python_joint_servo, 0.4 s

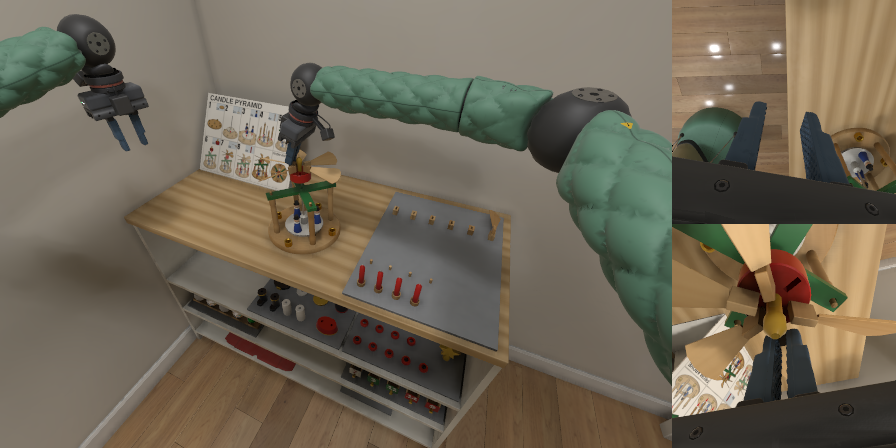R joints 95 4 -94 73 99 -68 -9, 848 287 245, 6 33 -94, -98 22 1, 7. L joints 88 76 -75 97 91 -103 -97, 715 628 321, 0 0 -100, 88 -47 0, 31. Torso joints 673. Base. Head 11 40. Camera 148 24 641, 75 15 -65, 19 -98 0
right.servo_j([1.656, 0.064, -1.643, 1.274, 1.730, -1.189, -0.157])
right.gripper.move(0.007)
left.servo_j([1.534, 1.329, -1.306, 1.690, 1.582, -1.791, -1.697])
left.gripper.move(0.031)
torso.move(0.673)
base.move(0.000, 0.000, 0.000)
head.move(0.196, 0.695)

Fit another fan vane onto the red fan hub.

right.servo_j([1.643, 0.085, -1.639, 1.300, 1.724, -1.141, -0.154])
right.gripper.move(0.000)
left.servo_j([1.532, 1.331, -1.307, 1.688, 1.582, -1.788, -1.701])
torso.move(0.674)
